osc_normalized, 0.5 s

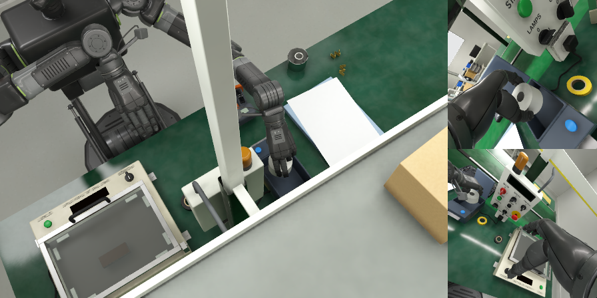R 432 69 401, 0 0 -100, 100 0 0, 96, tips 15 -12 123, 21 106 124, 4 106 125, -13 107 122, -28 104 102. L 662 353 153, 16 8 -98, -92 38 -12, 65, tips 15 -8 125, 24 -87 126, 6 -89 125, -11 -43 56, -22 -41 51. Camera 1069 19 1401, -39 16 -91, 52 85 -8

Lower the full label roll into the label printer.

[0.000, 0.000, 0.000, 0.000, 0.000, 0.000, -1.00, 0.000, 0.000, 0.000, 0.000, 0.000, 0.000, 0.000, 0.000, 0.000, 0.000, 0.000, 0.000, 0.000, 0.000, 0.000, 0.047, 0.042, -0.107, -0.003, 0.001, 0.042, -0.05, 0.000, 0.000, 0.000, 0.000, 0.000, 0.000, 0.000, 0.000, 0.000, 0.000, 0.000, 0.000, 0.000, 0.000, 0.000]
